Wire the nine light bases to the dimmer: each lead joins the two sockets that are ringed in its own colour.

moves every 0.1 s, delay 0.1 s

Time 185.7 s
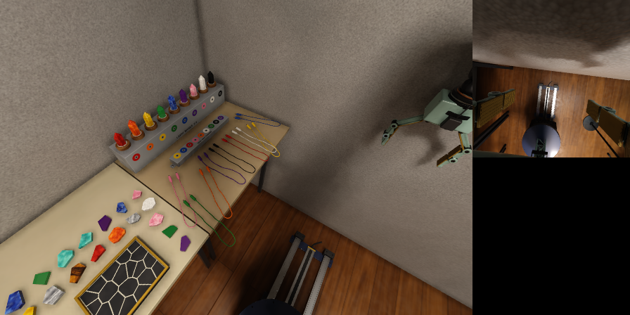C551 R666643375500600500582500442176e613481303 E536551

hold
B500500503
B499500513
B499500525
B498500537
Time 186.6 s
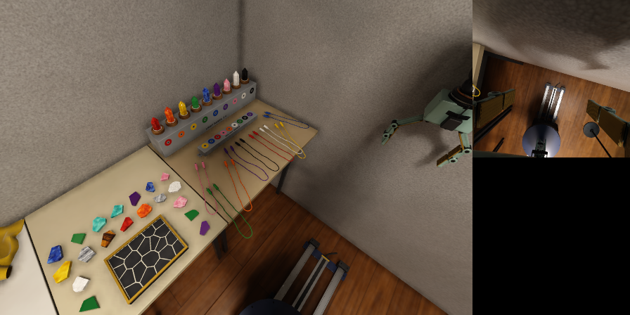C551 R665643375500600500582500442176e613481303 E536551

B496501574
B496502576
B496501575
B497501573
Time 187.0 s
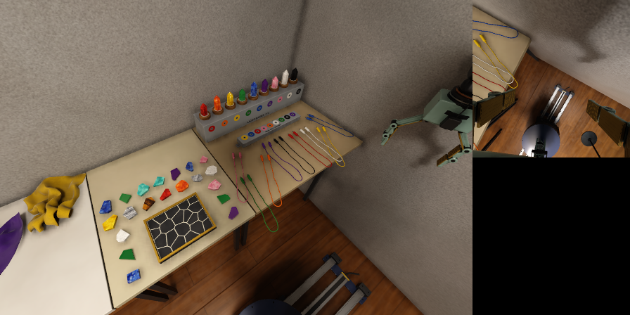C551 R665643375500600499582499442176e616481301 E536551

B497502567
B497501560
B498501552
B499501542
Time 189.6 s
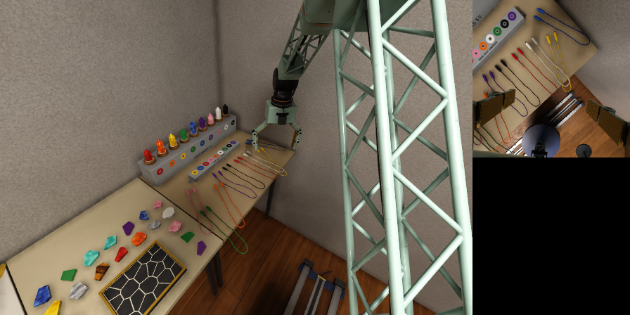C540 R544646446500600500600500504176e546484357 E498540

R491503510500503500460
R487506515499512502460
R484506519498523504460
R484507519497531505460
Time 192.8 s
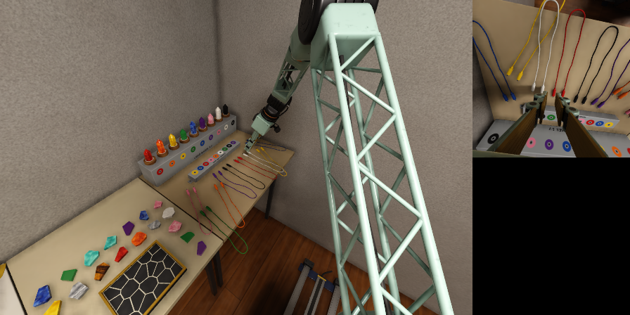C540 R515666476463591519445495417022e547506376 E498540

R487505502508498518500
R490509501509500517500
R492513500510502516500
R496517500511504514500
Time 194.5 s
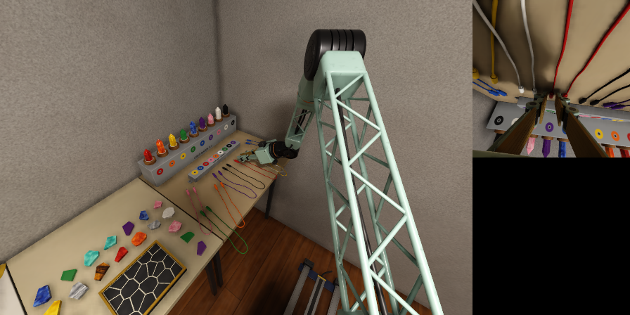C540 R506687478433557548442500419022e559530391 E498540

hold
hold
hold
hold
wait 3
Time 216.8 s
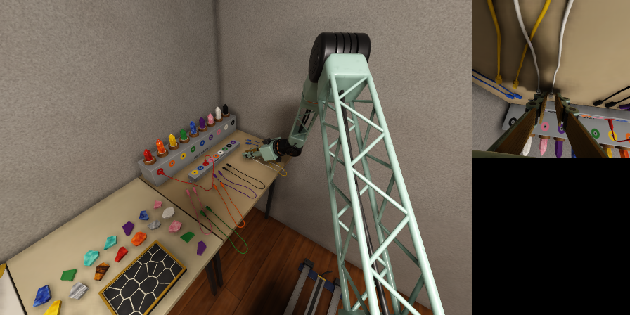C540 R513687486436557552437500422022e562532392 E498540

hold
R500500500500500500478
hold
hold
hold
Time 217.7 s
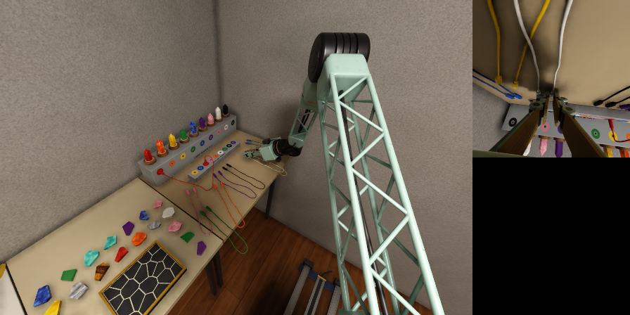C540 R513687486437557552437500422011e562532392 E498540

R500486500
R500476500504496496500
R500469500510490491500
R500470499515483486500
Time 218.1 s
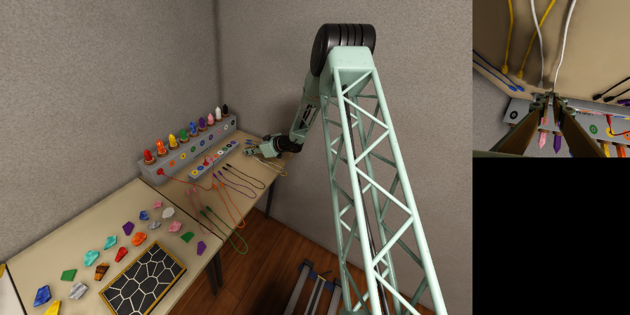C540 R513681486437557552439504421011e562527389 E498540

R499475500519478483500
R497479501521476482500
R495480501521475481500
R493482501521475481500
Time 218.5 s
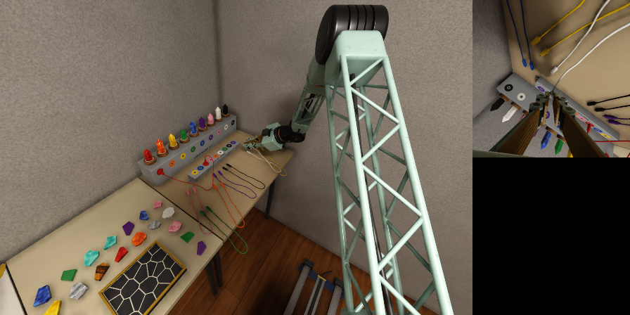C540 R512668486436559548476544414011e562518384 E498540

R491483500521475482500
R488484500520475482500
R486486500520475483500
R484489500520475483500
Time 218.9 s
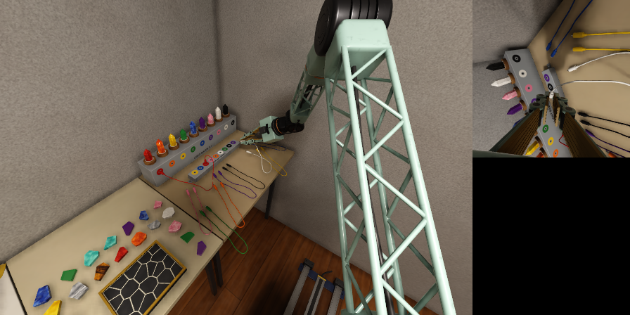C540 R508661486435563543523570432011e559513381 E498540

R482492500520474483500
R481494499520474483500
R481496499520474484500
R481497499520473485500
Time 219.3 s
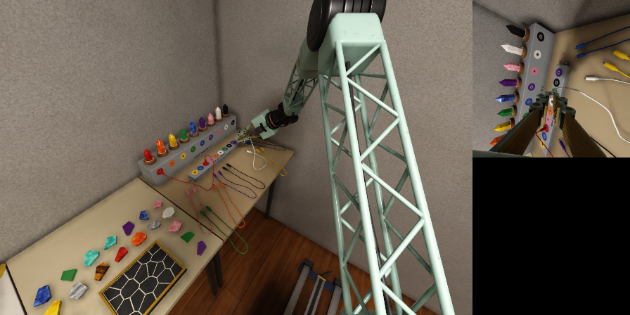C540 R500658485436567537562574473011e553510379 E498540

R480499500519473484500
R481499500519473484500
R480499499519473485500
R480501499519472485500
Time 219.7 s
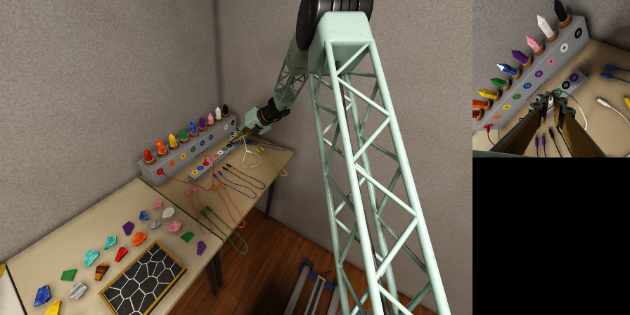C540 R493657485438572532578560517011e547509379 E498540

R481503499519472486500
R481505500518471486500
R482507500517471486500
R482510500517471486500
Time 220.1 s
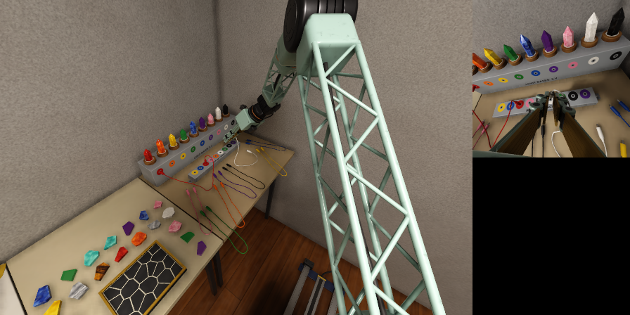C540 R484658485441576527570531565011e540510379 E498540

R483514499516473487500
R487520500511480491500
R492526500506488495500
R497525500503495498500
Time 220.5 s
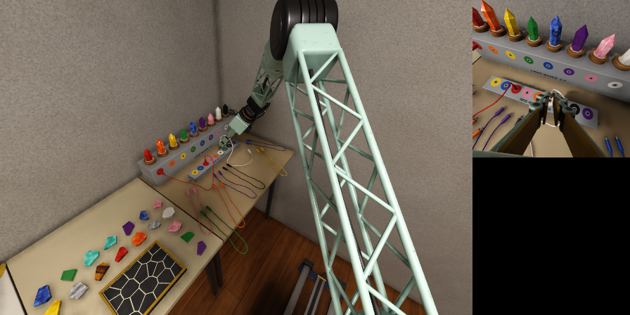C540 R477666485447582521539502592011e533514381 E498540

R499519500501499500500
R500510499
R500504500
hold
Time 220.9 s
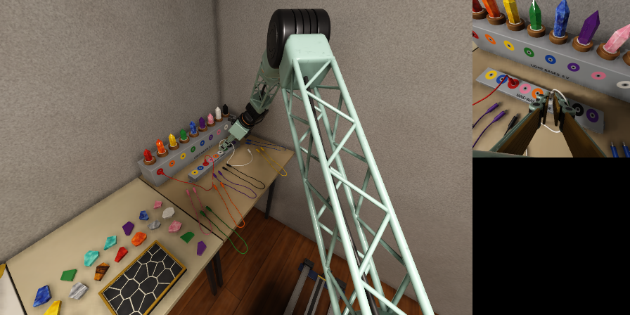C540 R476673485447582521537500593011e532520385 E498540

R500500500
R500500500500499500500
R500500500
hold
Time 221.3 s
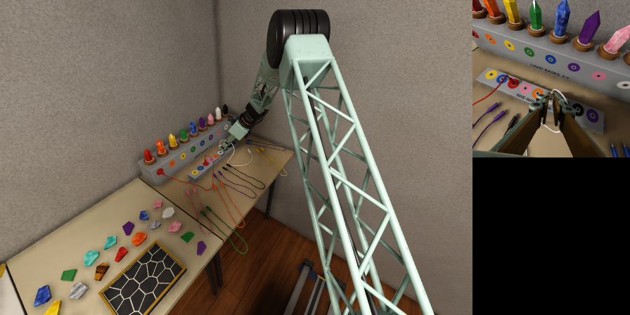C540 R476673485447582521536500593011e532520385 E498540

hold
R501503499
R501506499
R500507499
R500506500
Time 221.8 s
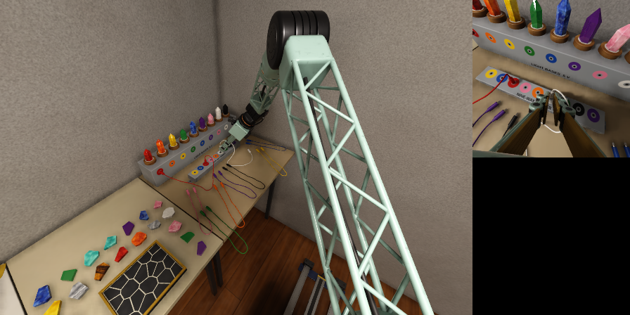C540 R476675484447582520536500593011e532521385 E498540

R500506500
R500507500
R500509500500499499500
R500510500
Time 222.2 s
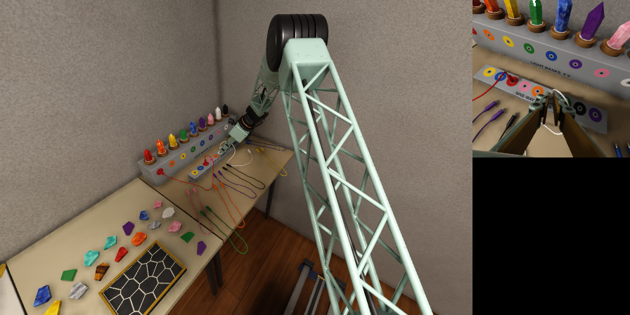C540 R476677484446582521536500593011e532522386 E498540

R500511500
R500510500
R500510499
hold
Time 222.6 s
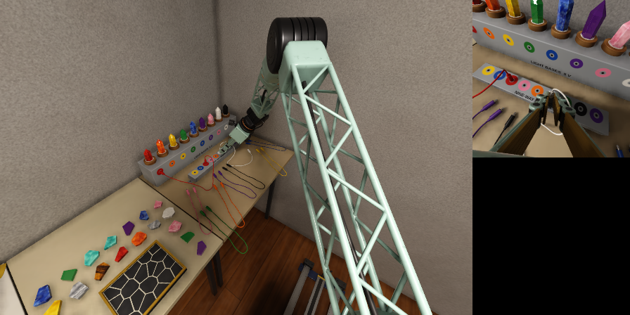C540 R476678485445581521535499594011e532524387 E498540

hold
R500506499
R500502499499500498511
hold
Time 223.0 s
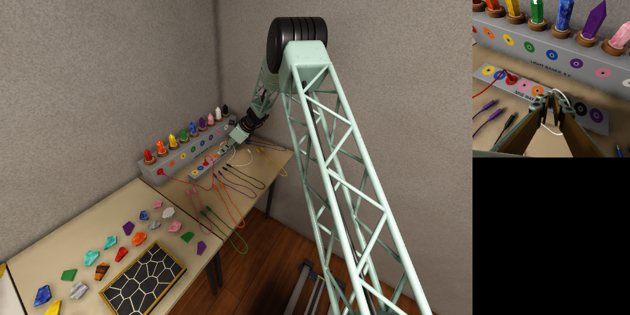C540 R476678485446581521535499594011e532523387 E498540

hold
R500500500
R500500500
R503495499
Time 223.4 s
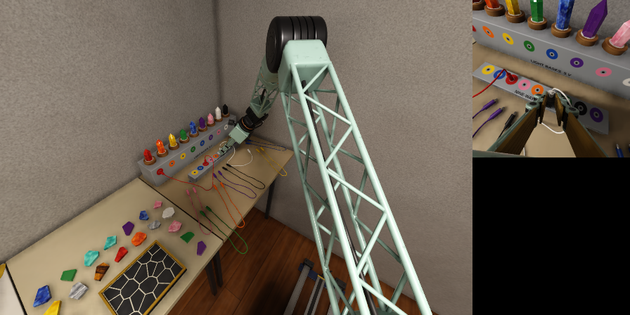C540 R476679484447582521535499594022e532523387 E498540

R506489498
R509476496499502500500
R510468496498504499500
R508464497496508496500
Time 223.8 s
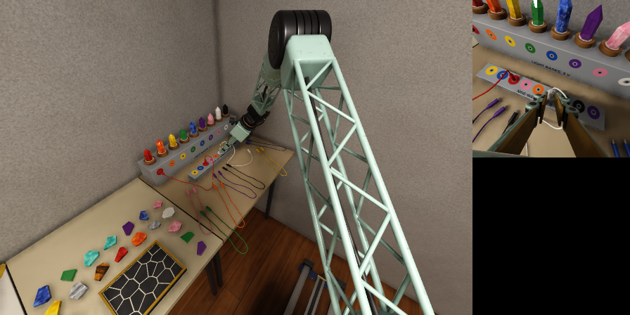C540 R479674483447582521537500593022e533519384 E498540

R505469500493513493500
R507476505492515492500
R513482510493515492500
R518488514493516492500
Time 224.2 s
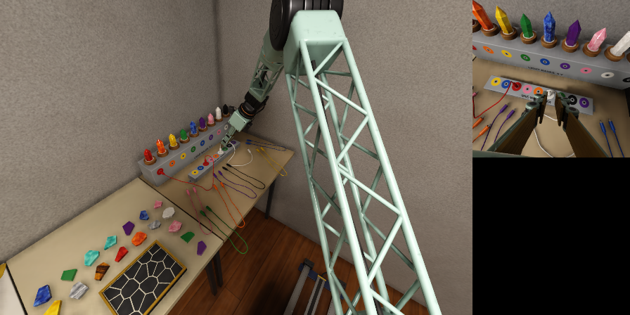C540 R482660484457587523552504585022e531508377 E498540

R521492516492517492500
R523496517492517492500
R524499518492517491500
R526499520492519490500
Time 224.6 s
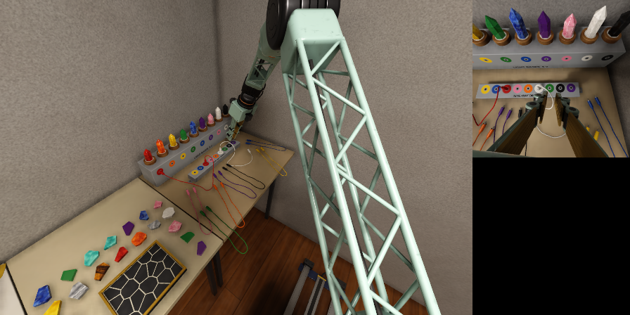C540 R491656490472594520572506569022e529509377 E498540

R528500522491521489500
R529502522492520490500
R527503520494517491500
R521504515496510494500
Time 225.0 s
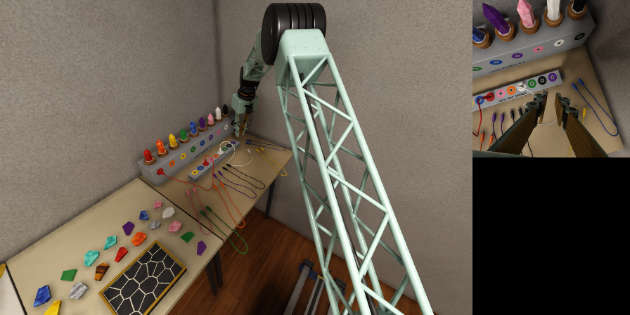C540 R503655499490599513589504545022e528519383 E498540

R514506510499504497500
R508506505
R502502502501501499500
hold
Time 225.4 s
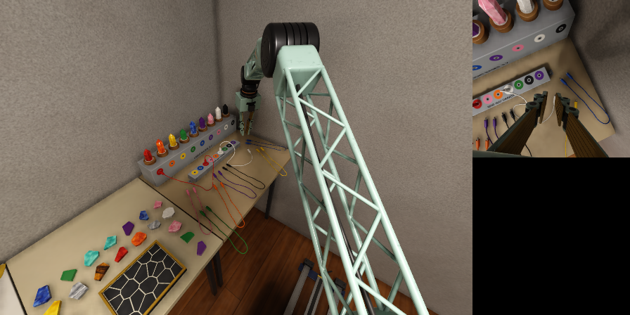C540 R509657503496599509593501536022e529526388 E498540

R500501500
hold
hold
R502505498
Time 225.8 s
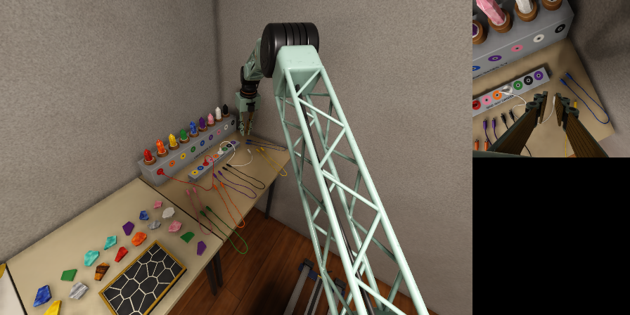C540 R510657504496599510594500535022e528526388 E498540

R504511496
R509521493
R512529490
R513536489500499500500
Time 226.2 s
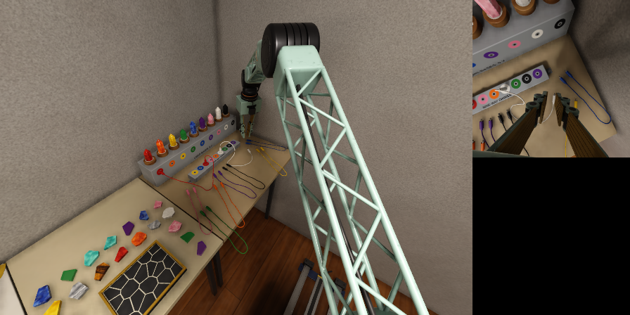C540 R512662502497599510594500535022e529527388 E498540

R512539490
R509538492
R506534495
R502526498
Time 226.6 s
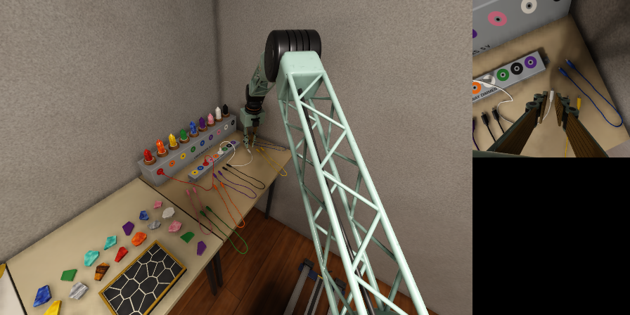C540 R517679497496599510593500536022e532531391 E498540

R501519500
R500509500
hold
R500500500
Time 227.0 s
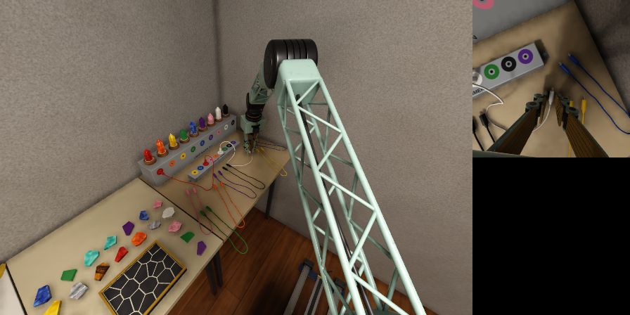C540 R517687497496599509593500536022e532535393 E498540

hold
hold
R500500500500500500478
hold
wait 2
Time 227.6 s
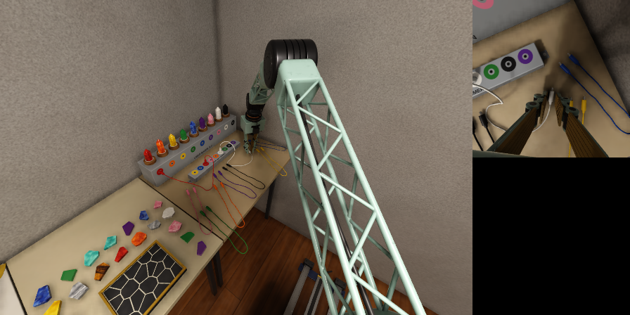C540 R517687497496599510593500536019e532535393 E498540

hold
hold
R500497500
R500491500
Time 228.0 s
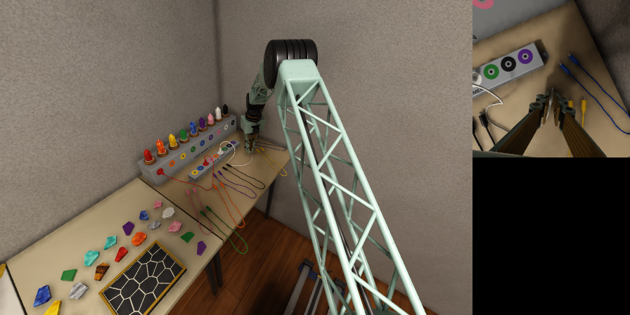C540 R517687497496599510593500536011e532535393 E498540

R500481500
R500469500501499499500
R499460500501496498500
R498454500502492496500
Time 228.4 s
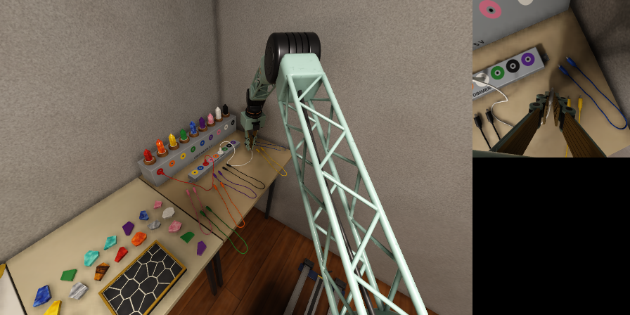C540 R517679497497599511593499537011e532530390 E498540

R496456503503490495500
R491460508504490494500
R486469515503490494500
R481478522503490494500
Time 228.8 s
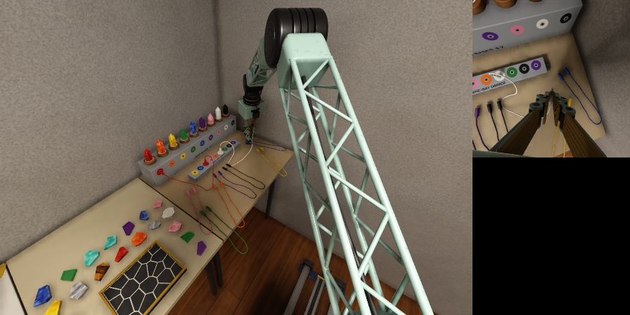C540 R515660499501599516587491549011e529519384 E498540

R476487529504490494500
R471495533505489494500
R468499538507487494500
R465502541507486493500
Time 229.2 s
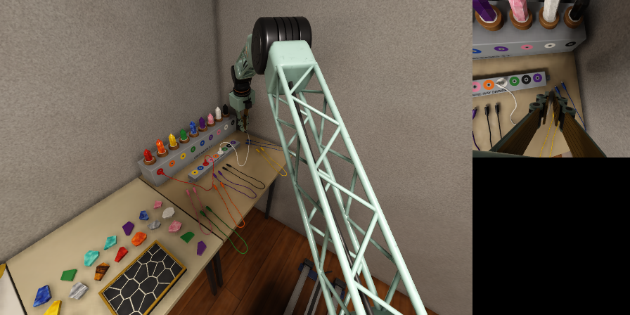C540 R507653508506598519578483560011e521525386 E498540

R465503540507487493500
R468506537507488494500
R476509529507491496500
R484513520506494498500
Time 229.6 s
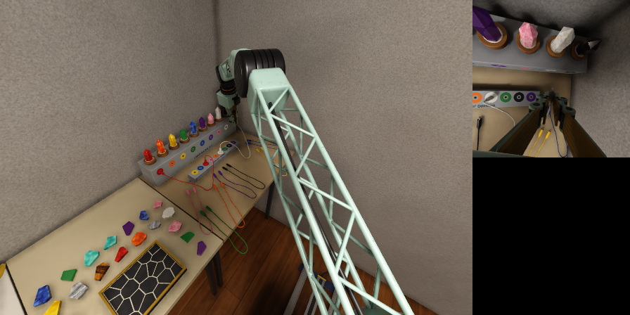C540 R491653526511595528561471574011e511543392 E498540

R491519511504496499500
R496526506
R497527503
R498522502
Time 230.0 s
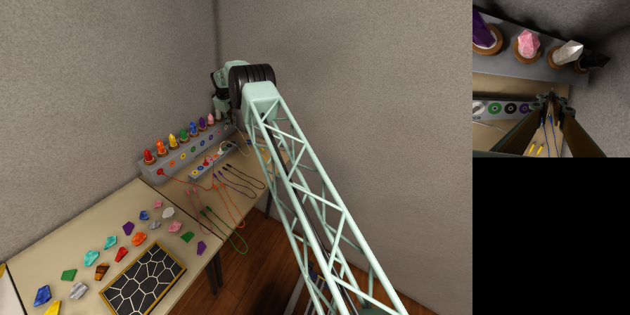C540 R486661532512594533555466576011e507552395 E498540

R498512501
R499505501
hold
hold
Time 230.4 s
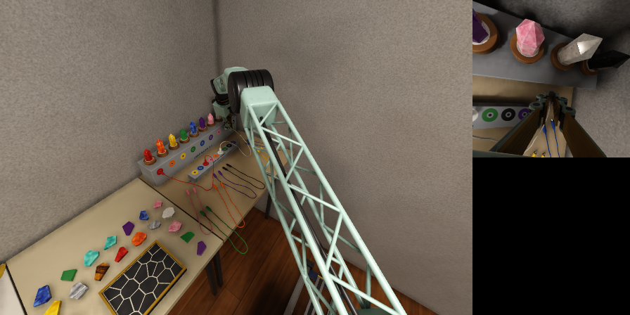C540 R485667533512593534555466576011e507555395 E498540

hold
R498501502
R496502503
R494502504
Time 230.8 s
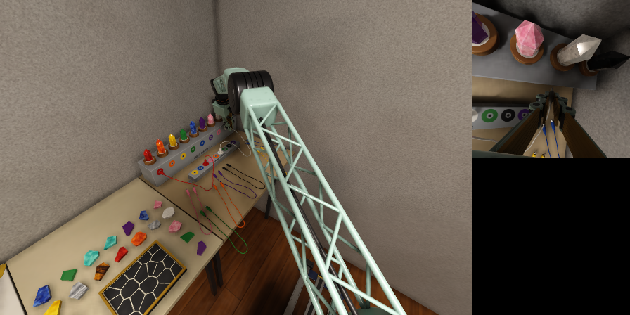C540 R485667533511594533556466576011e507556396 E498540

R494501504
R494499504
R494500505501499500500
R493500506
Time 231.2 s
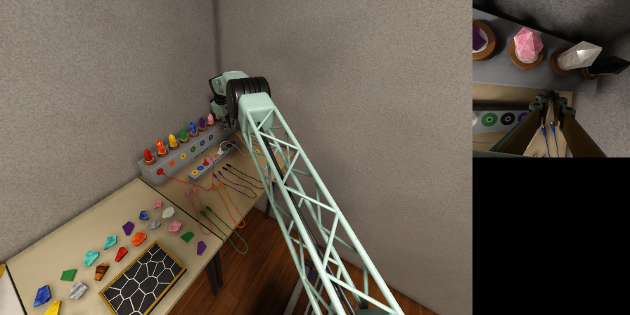C540 R483668535512594533556466576011e505561397 E498540

R492500506
R491500507
R491500507
R493500506
